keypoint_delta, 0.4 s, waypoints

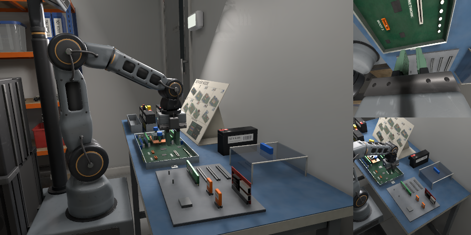R -25 274 876, 0 100 0, 97 0 23, 20. Base. Camera 362, -1 21 98, 100 3 0

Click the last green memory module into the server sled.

R560514383499500501499500500 B500500500
